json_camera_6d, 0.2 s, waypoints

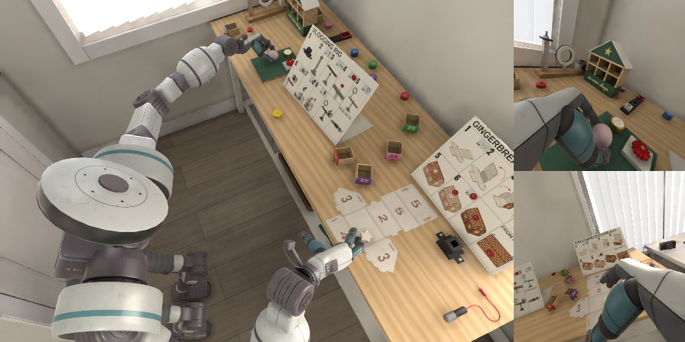R 205 184 960, 7 -29 95, 100 -4 -9, 119, tips 21 -14 152, 30 130 154, 6 130 155. L 73 -578 1659, 80 44 41, -20 84 -50, 28, tips 21 -23 153, 22 -88 154, 9 -55 79. Base. Camera 1915, -9 -52 -85
{"right": {"position": [0.205, 0.184, 0.960], "rotation": [-0.066, -0.955, -0.288, 0.995, -0.043, -0.086], "gripper": 0.119, "thumb": [0.021, -0.014, 0.152], "index": [0.030, 0.130, 0.154], "middle": [0.006, 0.130, 0.155]}, "left": {"position": [0.073, -0.578, 1.659], "rotation": [0.568, -0.313, -0.762, -0.205, 0.842, -0.499], "gripper": 0.028, "thumb": [0.021, -0.023, 0.153], "index": [0.022, -0.088, 0.154], "middle": [0.009, -0.055, 0.079]}, "base": [0.000, 0.000, 0.000]}

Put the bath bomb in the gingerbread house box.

{"right": {"position": [0.205, 0.185, 0.960], "rotation": [-0.066, -0.956, -0.288, 0.995, -0.043, -0.086], "gripper": 0.119, "thumb": [0.021, -0.014, 0.152], "index": [0.030, 0.130, 0.154], "middle": [0.006, 0.130, 0.155]}, "left": {"position": [0.070, -0.596, 1.629], "rotation": [0.561, -0.313, -0.766, -0.211, 0.841, -0.498], "gripper": 0.013, "thumb": [0.022, -0.034, 0.152], "index": [0.024, -0.078, 0.153], "middle": [0.009, -0.055, 0.079]}, "base": [0.000, -0.001, 0.001]}
